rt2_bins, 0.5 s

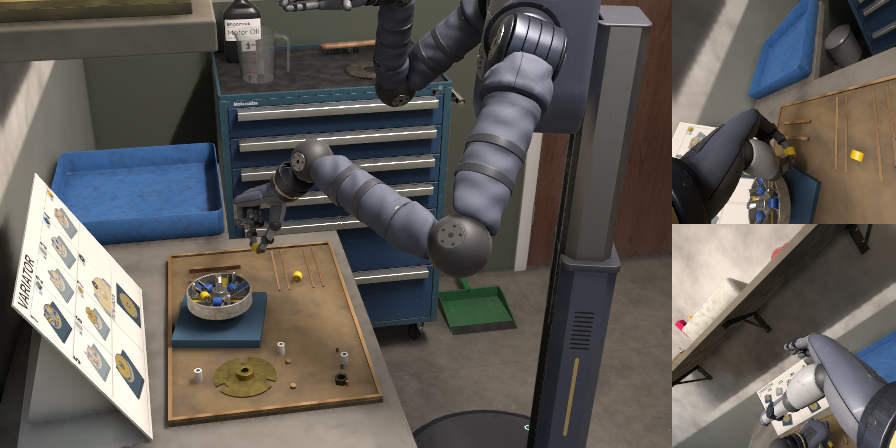R 426 53 1418, 21 97 -11, 96 -19 19, 96, tips 15 -12 123, 21 106 124, 4 106 125, -13 107 122, -28 104 102. L 518 219 1009, 18 16 -97, -80 59 -5, 3, tips 15 -33 124, 16 -57 125, 7 -45 62, -10 -42 56, -22 -41 51. Camera 218 1548 1769, 10 -88 -47, -99 -11 0

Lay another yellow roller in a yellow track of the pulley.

0 128 128 128 128 128 128 0 128 128 128 128 128 128 128 128 128 128 128 128 128 128 128 147 169 139 99 148 218 255 128 128 128 128 128 128 128 128 128 128 128 128 128 128 128
